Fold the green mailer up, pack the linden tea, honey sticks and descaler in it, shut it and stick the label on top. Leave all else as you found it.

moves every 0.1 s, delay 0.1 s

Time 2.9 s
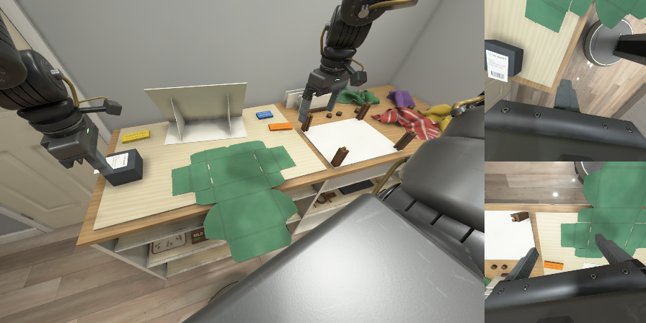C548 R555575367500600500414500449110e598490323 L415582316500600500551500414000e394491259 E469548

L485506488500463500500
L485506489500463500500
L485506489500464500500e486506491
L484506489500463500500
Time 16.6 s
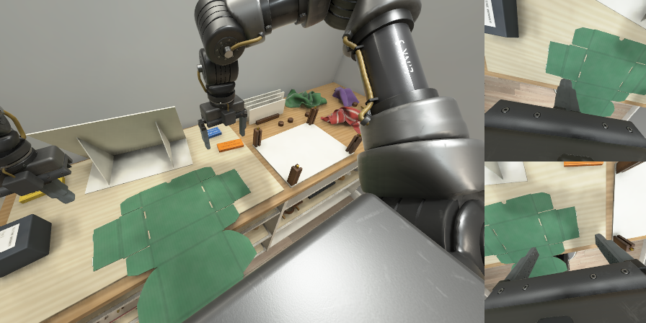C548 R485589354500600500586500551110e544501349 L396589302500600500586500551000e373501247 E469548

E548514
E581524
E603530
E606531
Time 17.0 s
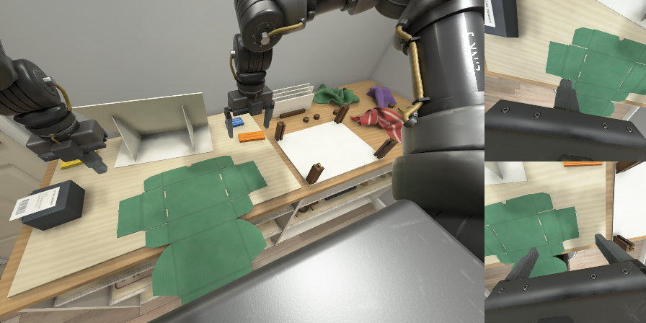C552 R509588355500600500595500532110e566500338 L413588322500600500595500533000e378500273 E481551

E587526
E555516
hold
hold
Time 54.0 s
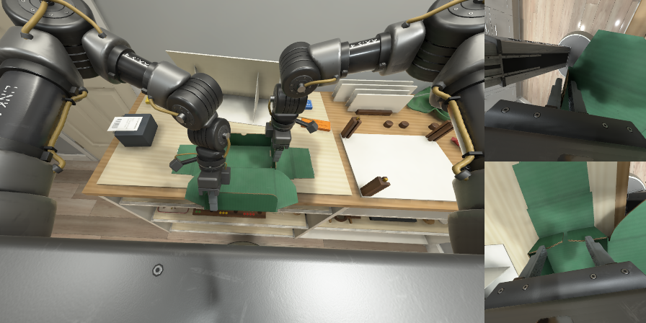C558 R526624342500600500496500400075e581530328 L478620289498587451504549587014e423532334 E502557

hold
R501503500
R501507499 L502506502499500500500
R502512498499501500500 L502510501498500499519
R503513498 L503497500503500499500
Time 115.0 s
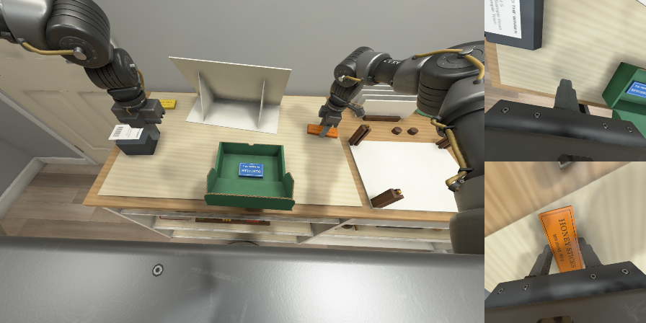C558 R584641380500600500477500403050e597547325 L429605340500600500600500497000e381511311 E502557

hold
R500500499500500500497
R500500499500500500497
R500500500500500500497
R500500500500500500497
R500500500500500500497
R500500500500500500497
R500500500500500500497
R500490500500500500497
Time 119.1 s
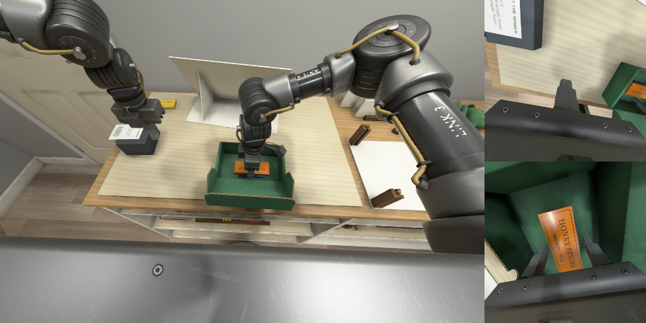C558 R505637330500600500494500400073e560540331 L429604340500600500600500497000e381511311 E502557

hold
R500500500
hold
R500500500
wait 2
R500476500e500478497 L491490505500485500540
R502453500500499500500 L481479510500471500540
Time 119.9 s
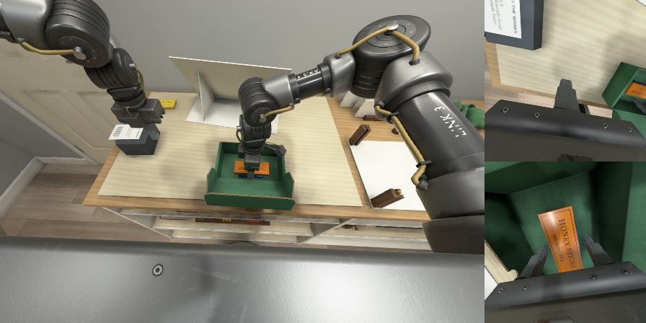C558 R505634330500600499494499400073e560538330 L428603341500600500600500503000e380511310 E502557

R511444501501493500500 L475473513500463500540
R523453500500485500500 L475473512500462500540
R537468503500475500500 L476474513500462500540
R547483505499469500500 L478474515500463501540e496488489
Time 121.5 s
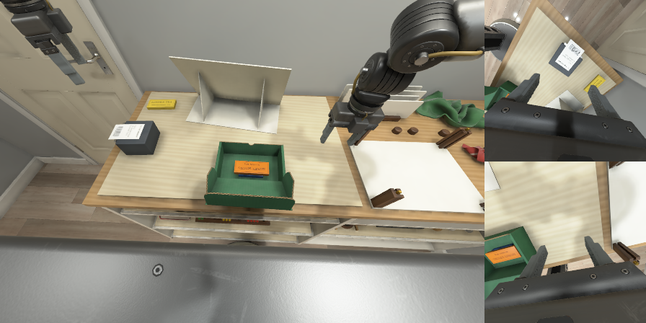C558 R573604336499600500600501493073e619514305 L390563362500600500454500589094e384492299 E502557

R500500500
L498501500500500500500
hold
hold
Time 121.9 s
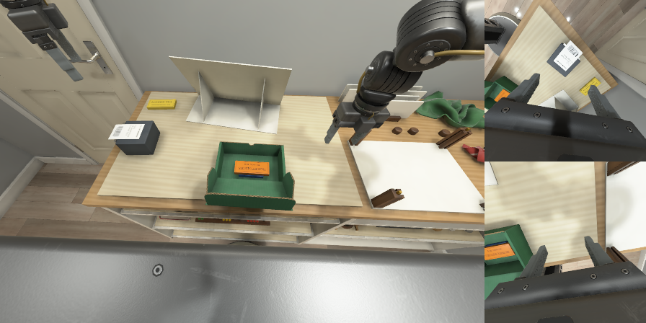C558 R574604336500600500600500497073e621514303 L389562362500600500451500587094e386492300 E502557

R501500500 B500500498
B500500491
B500500480
L501500501 B500500469
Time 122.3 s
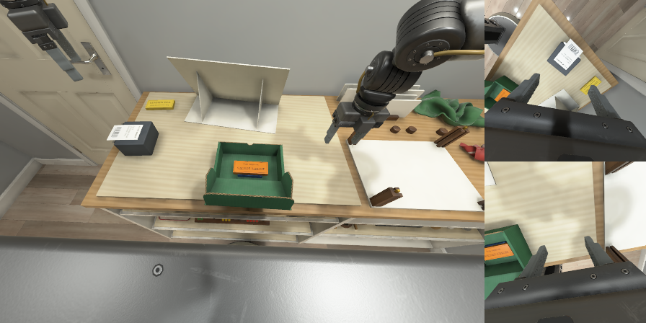C558 R574604336500600500600500497073e620514304 L389562362500600500451500587094e385492299 E502557

R502500499 B500500459
B500500450
B500500442
R501500500 L501500500 B500500434
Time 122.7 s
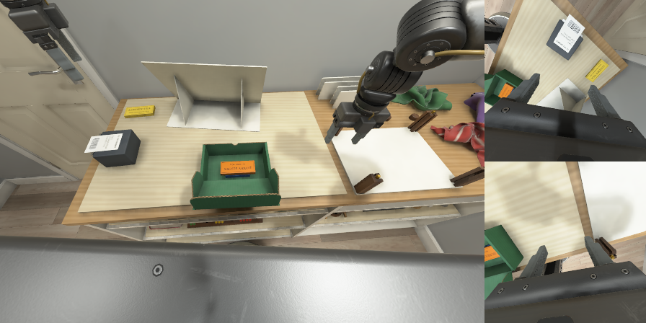C558 R574604336500600500600500497073e619514306 L390562362500600500451500587094e384492298 E502557

B500500428
R501500499 L501500500 B500500422
B500500420
B500500416
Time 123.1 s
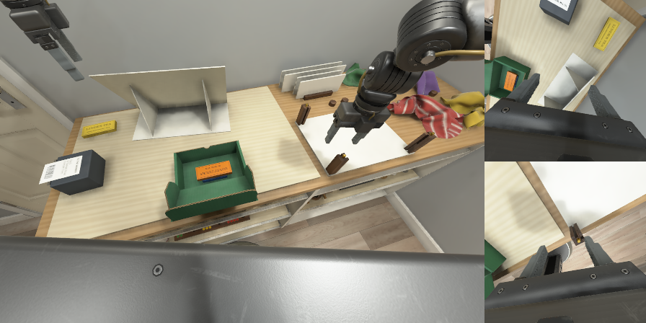C558 R574604336500600500600500497073e618514307 L390562362500600500451500587094e384492297 E502557

B500500415
B500500414
B500500415
L501499500 B500500421
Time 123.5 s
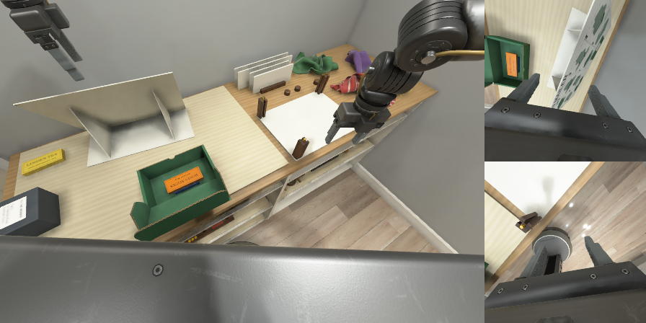C558 R574604336500600500600500497073e621514303 L390562362500600500451500587094e386492300 E502557

B500500423
B500500430
L499500499 B500500436
B500500443
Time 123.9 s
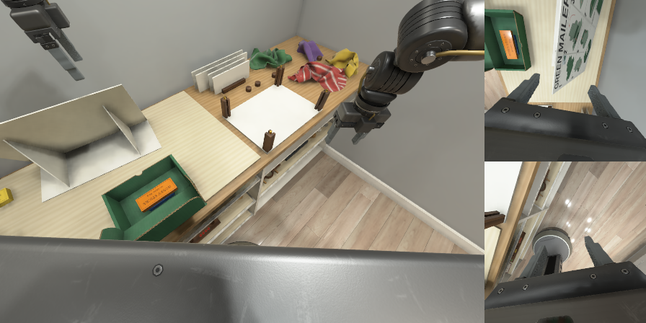C558 R574604336500600500600500497073e621514303 L390562363500600500451500587094e386492300 E502557

L498500499 B500500453
B500500461
R498500500 L498500499 B500500472
B500500483
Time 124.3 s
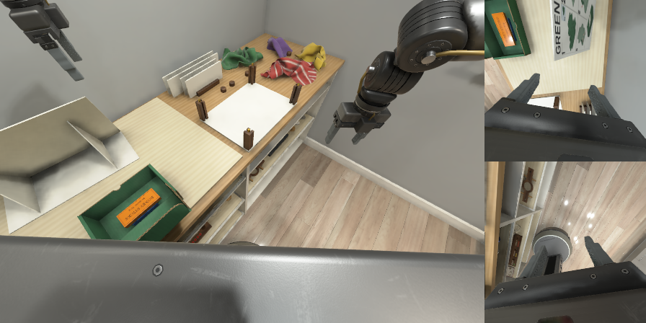C558 R574604336500600500600500497073e620514304 L390562362500600500451500587094e385492299 E502557

R498499501 L498500498
B500500498
B500500499
B500500497
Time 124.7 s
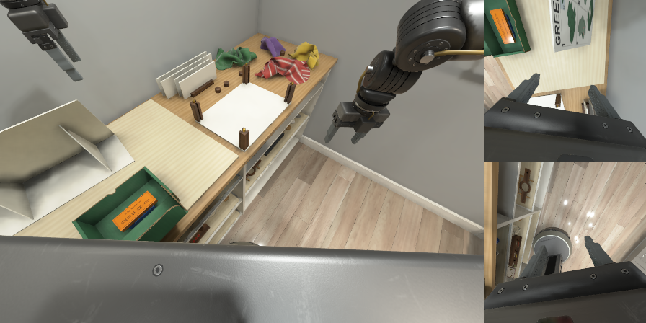C558 R574604336500600500600500497073e621514303 L390562362500600500451500587094e386492300 E502557

B500500495
B500500492
B500500491
B500500490
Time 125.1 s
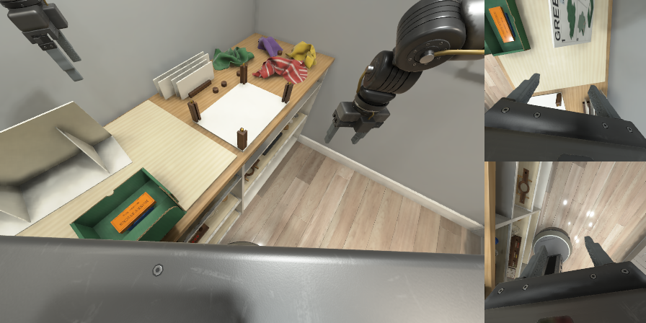C558 R574604336500600500600500497073e620514304 L389562362500600500451500587094e385492299 E502557

B500500489
B500500487
B500500486
B500500485
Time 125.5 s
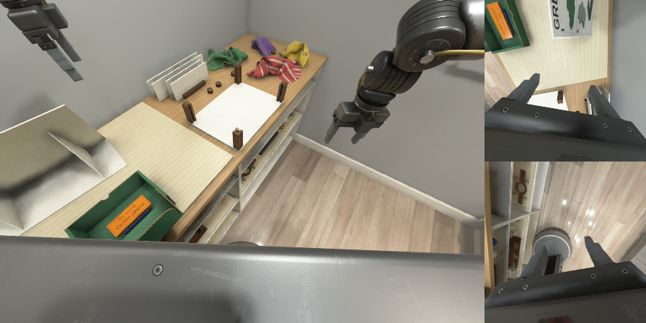C558 R574604336500600500600500497073e620514304 L390562362500600500451500587094e385492299 E502557

B500500484
B500500483
B500500482
L500500500 B500500482
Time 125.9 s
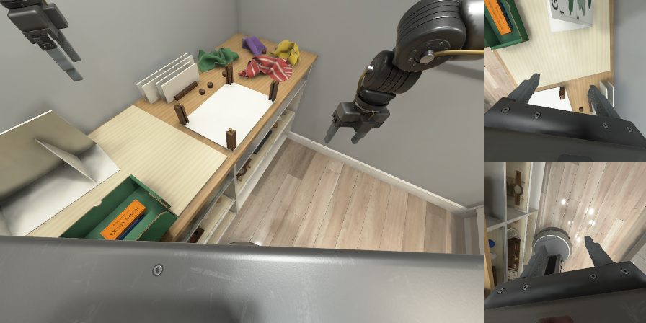C558 R574604336500600500600500497073e620514304 L389562362500600500451500587094e385492299 E502557

B500500482
B500500481
B500500481
B500500481
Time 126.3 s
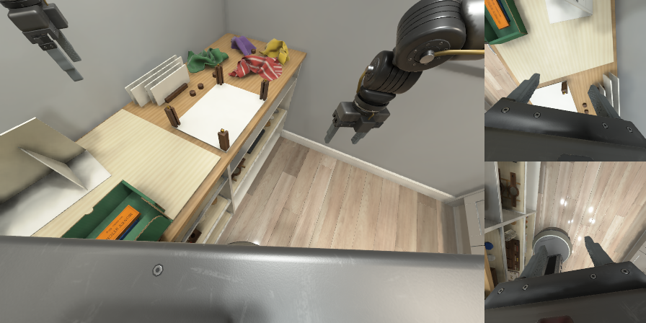C558 R574604336500600500600500497073e621514303 L390562362500600500451500587094e385492300 E502557

B500500482
B500500482
B500500482
B500500483
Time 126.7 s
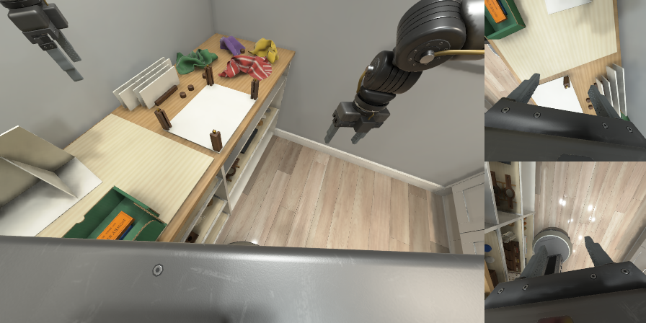C558 R574604336500600500600500497073e620514304 L389562362500600500451500587094e385492299 E502557

B500500484
B500500484
B500500485
B500500486
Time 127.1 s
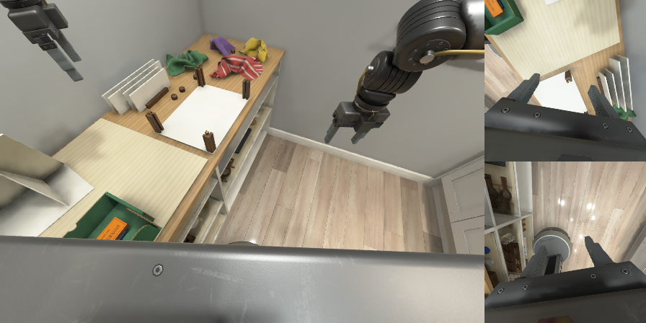C558 R574604336500600500600500497073e620514303 L389562362500600500451500587094e385492300 E502557

B500500488
B500500489
B500500490
B500500491
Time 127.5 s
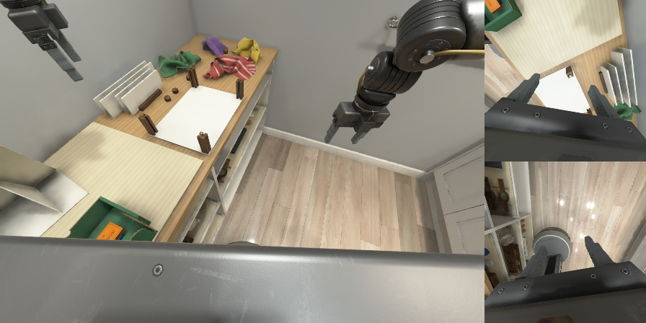C558 R574604336500600500600500497073e620514304 L389562362500600500451500587094e385492300 E502557

B500500493
B500500495
B500500497
hold
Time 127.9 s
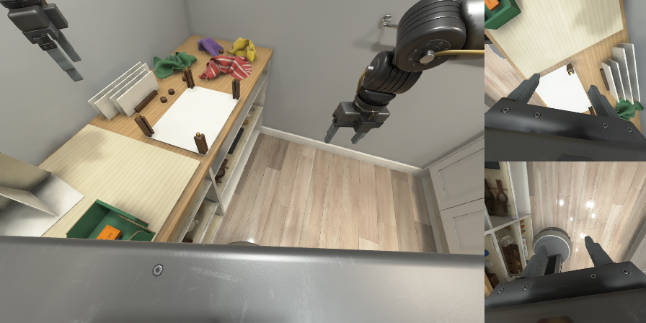C558 R574604336500600500600500497073e620514303 L389562362500600500451500587094e385492300 E502557

hold
hold
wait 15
R507490499
R515481499
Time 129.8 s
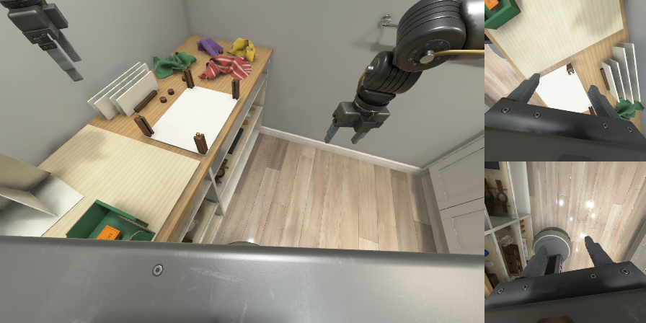C558 R574604336500600500600500497073e620514303 L389562362500600500451500587094e385492300 E502557

R519475499
R518477499
R511485499
R504494500
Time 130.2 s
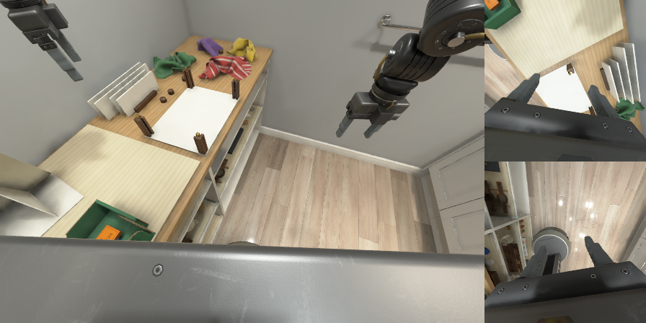C558 R580596336500600500600500497073e624510297 L389562362500600500451500587094e385492300 E502557

hold
hold
hold
B497500500
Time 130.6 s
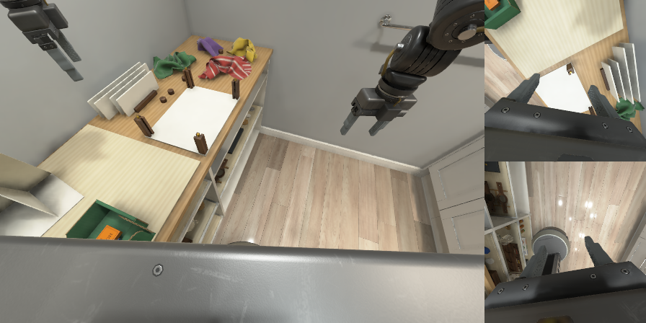C558 R581594336500600500600500497073e625509296 L390562362500600500451500587094e386492300 E502557

B489500500
B477500500
B465500500
B453500500
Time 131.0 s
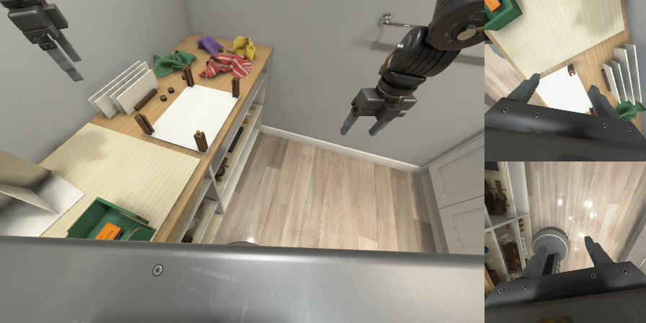C558 R581595336500600499600500497073e625509295 L389563362500600499451501587094e385492298 E502557

B443500501
B437500501
B434500500
B431500500
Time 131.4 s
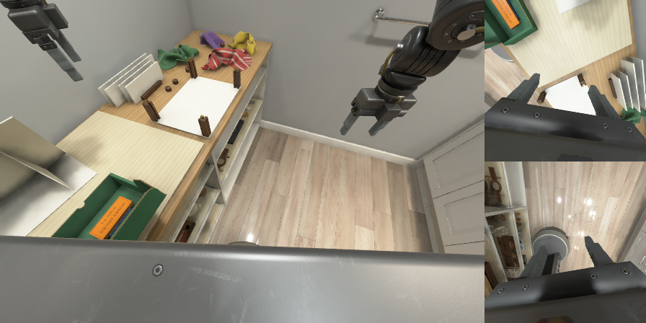C558 R581594336500600500600500497073e625509297 L389562362500600500451500587094e385492300 E502557

B432500500
B436500501
B441500500
B449500500
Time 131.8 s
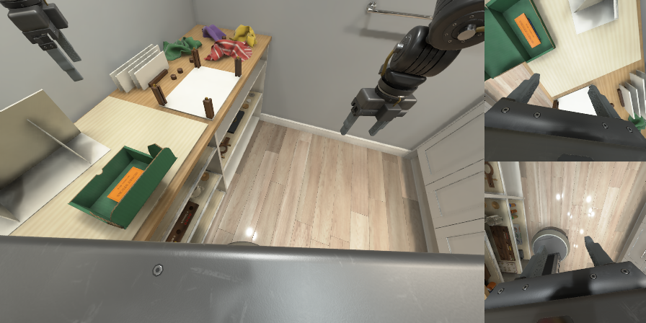C558 R581594336500600500600500497073e625509297 L389562362500600500451500587094e385492300 E502557

B458500500
B470500501
B484500500
B494500502
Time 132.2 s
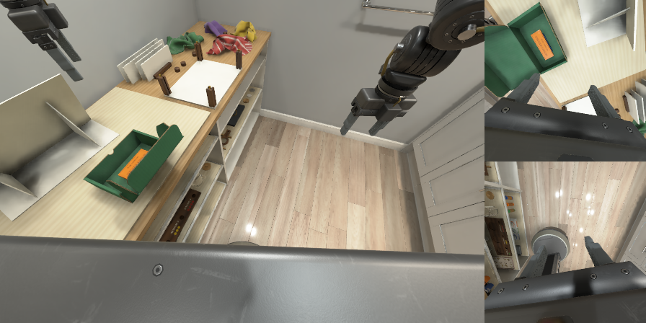C558 R581594336500600500600500497073e625510298 L389562362500600500451500587094e385492301 E502558

B500500509
B501500520
L498500499 B501500532
R497498498 B500500543
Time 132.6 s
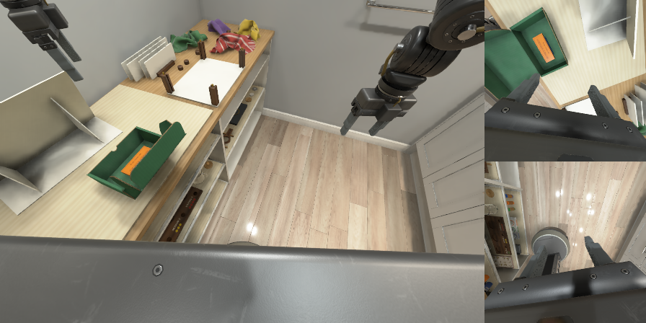C558 R581595336500600500600500497073e624509296 L389562362500600500451500587094e385492299 E502557

B500500554
L498500499 B500500562
B500500568
R500501501 B500500575
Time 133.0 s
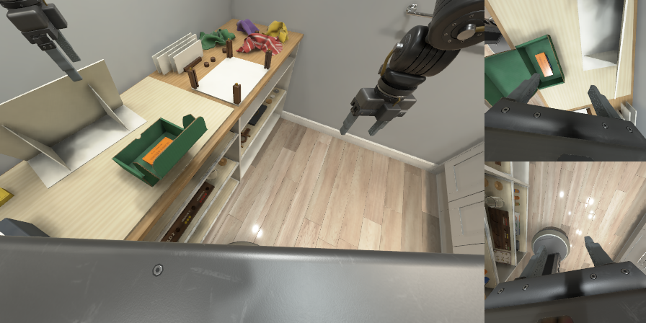C558 R581594336500600500600500497073e625509297 L389562362500600500451500587094e385492300 E502557

B500500581
R499499500 L498500498 B500500583
B500500585
L499500499 B500500583
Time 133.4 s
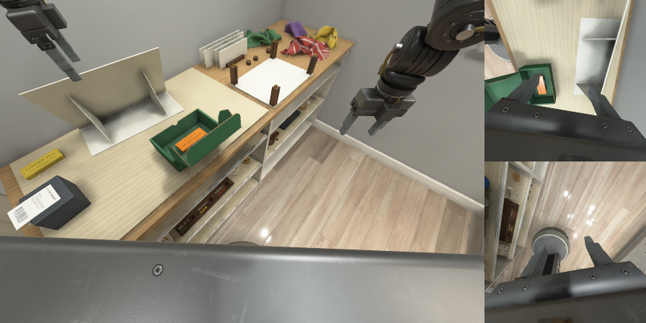C558 R581594336500600500600500497073e624509297 L389562362500600500451500587094e385492299 E502557

R500500499 B500500582
B500500576
B500500571
B500500564
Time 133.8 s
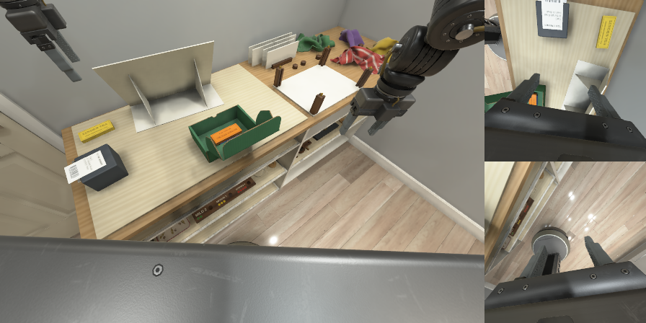C558 R581594336500600499600500497073e625509297 L389562362500600500451500587094e385492299 E502557

L501500500 B500500557
R501500500 B500500546
R502500499 L502499501 B500500536
B500500525
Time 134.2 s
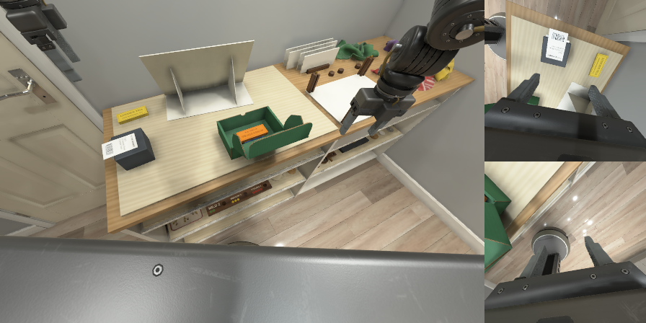C558 R581594336500600500600500497073e625509297 L389562362500600500451500587094e385492299 E502557

R502500499 L502499500 B500500513
L503500500 B505500504
R502500500 B518500499
B534500499
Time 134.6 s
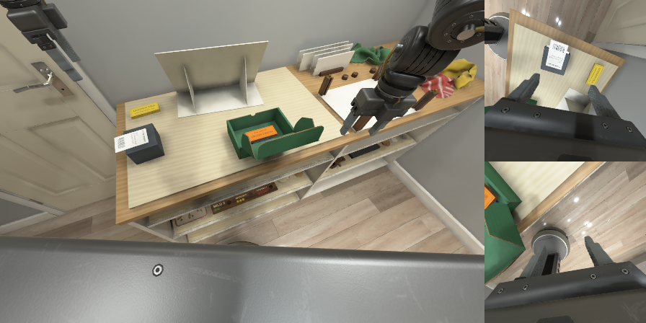C558 R581594336500600500600500497073e625510297 L389562362500600500451500587094e385492300 E502557

B544500500
B545500500
R499502503 L499502504 B536500499
B521500499
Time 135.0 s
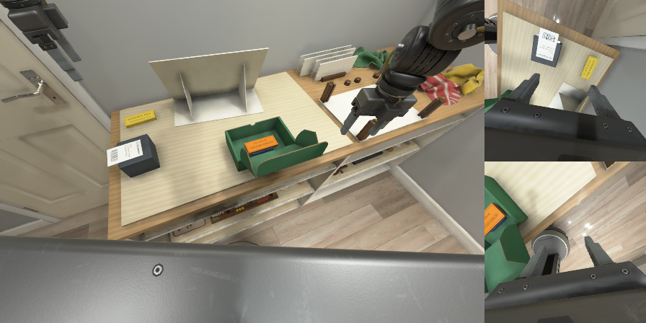C558 R581595336500600499600500497073e625509296 L390563362500600499451501587094e385492300 E502557

hold
hold
hold
hold
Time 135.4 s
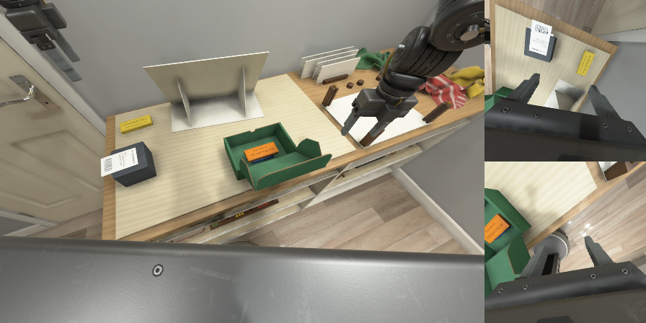C558 R581594335500600499600500497073e625509294 L389562361500600499451501587094e385491297 E502557

hold
hold
hold
hold
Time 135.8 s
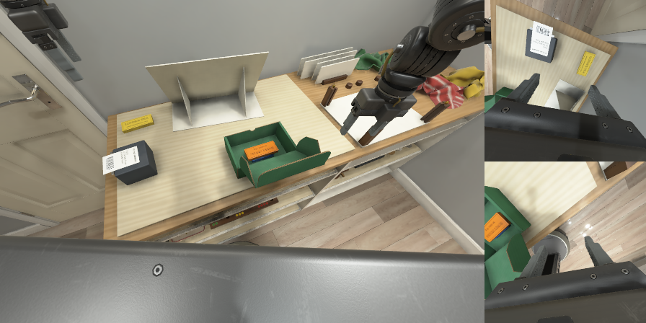C558 R581595336500600499600500497073e625509295 L389563362500600499451501587094e385492299 E502557

hold
hold
L496525514501501497500
L492548525503501494500
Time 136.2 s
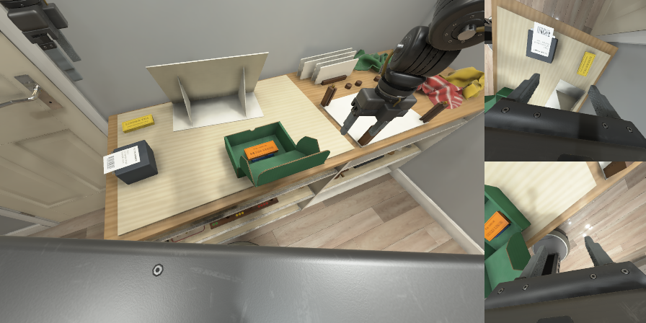C558 R581594336500600500600500497073e625510297 L389562362500600500451500587094e385492301 E502558

L489560529504501492500
L488559528505502492500
L489558527505502492500e485547517
L490559528505502492500e488554519
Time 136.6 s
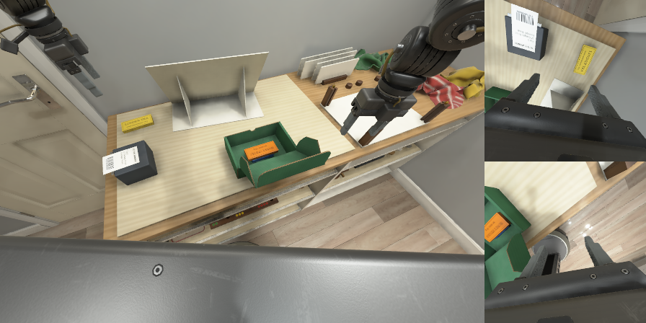C558 R581594336500600500600500497073e625509296 L386583372509599504453501588094e379506306 E502557

L491559529505502492500e493556519
L490560529505501492500e501557521
L489559529505501492500
L489556526505501492500
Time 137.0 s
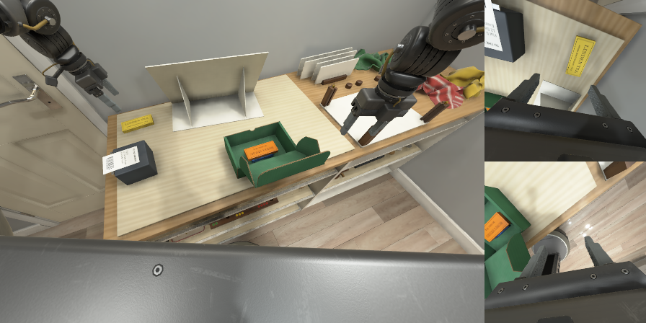C558 R581594336500600500600500497073e625510296 L382609385522597510455501589094e379533317 E502557

L493535517
hold
hold
L500499499501500500500
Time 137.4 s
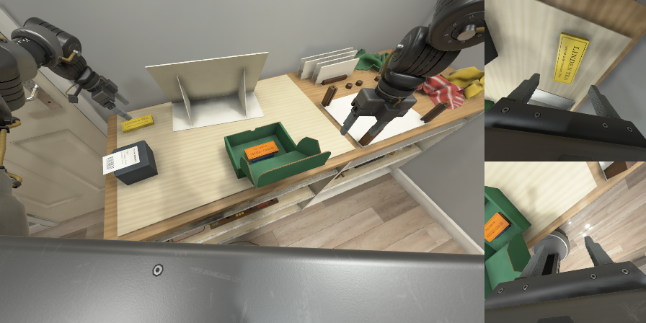C558 R581594336500600500600500497073e625510296 L379622390528595513456501590094e383542321 E502557

hold
hold
hold
hold
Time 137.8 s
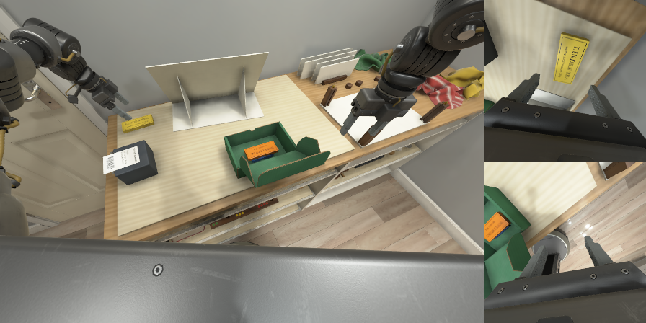C558 R581594336500600500600500497073e625510297 L379621390528595513456500590094e382542321 E502557

L500500501
hold
hold
hold
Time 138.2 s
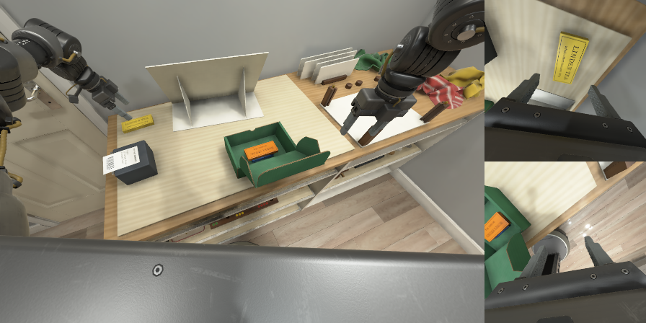C558 R581594336500600500600500497073e625510297 L379622391528595513456500590094e383542322 E502557

L500500500
hold
L500508500
L500522501
L500534501
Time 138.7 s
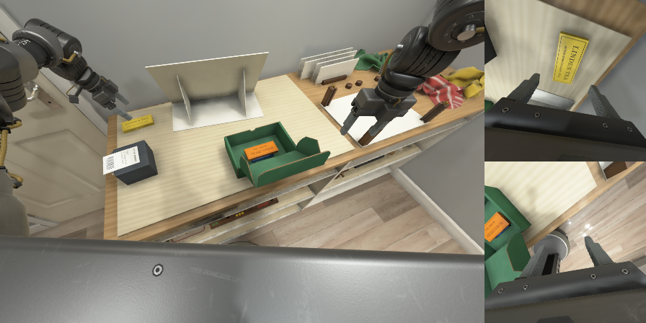C558 R581594336500600500600500497073e625510297 L379622391528595514456500590094e383543322 E502557

L500537501
L500533501
L500524500
L500515500
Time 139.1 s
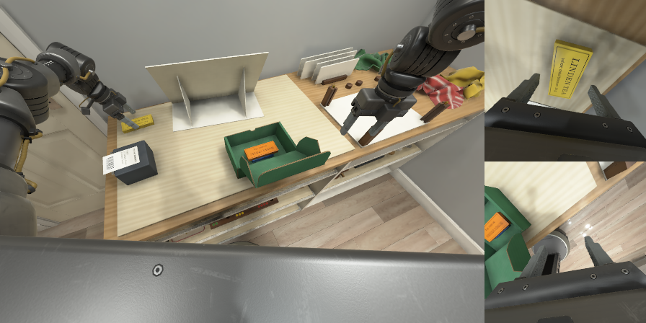C558 R581594336500600500600500497073e625510296 L379636391528595513456500590094e386553323 E502557

hold
hold
hold
L500500500500501500497
